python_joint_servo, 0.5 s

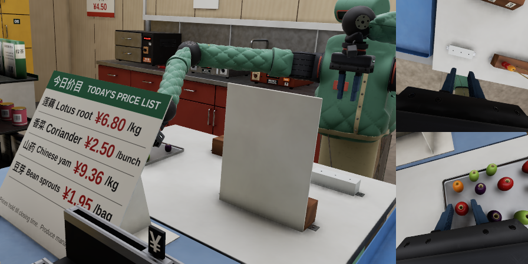R joints 100 60 -118 87 56 -39 -121, 969 -554 23, 70 -12 -71, -17 -99 0, 41. L joints 107 34 -90 102 -74 96 -121, 745 58 289, 0 0 -100, -16 -99 0, 28. Torso joints 610. Base. Camera 1923 207 476, -84 -46 -28, -49 87 5
right.servo_j([1.748, 1.045, -2.055, 1.520, 0.976, -0.678, -2.107])
right.gripper.move(0.041)
left.servo_j([1.875, 0.587, -1.574, 1.775, -1.298, 1.673, -2.104])
left.gripper.move(0.028)
torso.move(0.610)
base.move(0.000, 0.000, 0.000)

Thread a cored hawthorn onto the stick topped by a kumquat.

right.servo_j([1.748, 1.045, -2.055, 1.521, 0.978, -0.679, -2.108])
right.gripper.move(0.025)
